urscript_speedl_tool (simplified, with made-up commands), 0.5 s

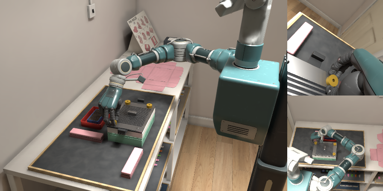R -111 633 944, 1 100 0, -40 1 -92, 21, tips 15 27 125, 24 62 126, 6 64 126, -10 40 66, -21 39 59. Base. Camera 743, 1 48 88, 100 -2 0

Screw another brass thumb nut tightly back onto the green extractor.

speedl(in_tool([-0.003, 0.002, 0.000, 0.00, -0.02, 0.63]), a=5)
rq_move(246)
set_thumb([0.002, 0.031, -0.007])
set_index([-0.003, -0.010, -0.004])
set_middle([0.000, -0.008, -0.006])
set_ring([0.000, 0.000, -0.006])
set_little([0.000, 0.000, -0.006])
set_base([0.000, 0.000, 0.000])
